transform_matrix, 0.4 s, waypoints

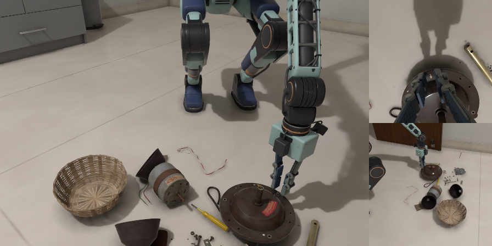R 585 50 81, -1 -1 -100, 86 51 -1, 20. Camera 1139 -259 636, -85 7 -53, 8 100 0
matrix: -0.511 0.860 -0.005 0.585 0.860 0.511 -0.007 0.050 -0.003 -0.008 -1.000 0.081; gripper: 0.020

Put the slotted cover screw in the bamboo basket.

matrix: -0.512 0.859 -0.003 0.585 0.859 0.512 -0.006 0.050 -0.004 -0.006 -1.000 0.066
